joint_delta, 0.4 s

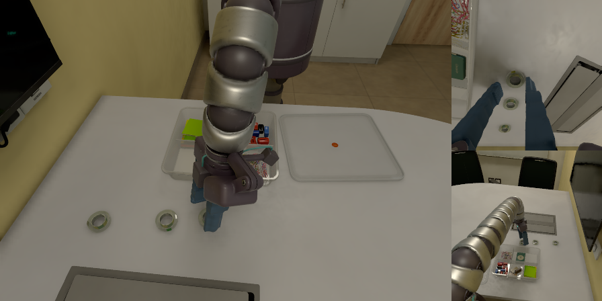R joints -33 33 -4 1 -9 22 57, 665 447 35, 22 3 -98, 24 97 8, 62. Torso joints 263. Camera 807 678 550, -42 -53 -73, -77 64 -1

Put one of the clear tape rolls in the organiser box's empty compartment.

R500509500495496496501500
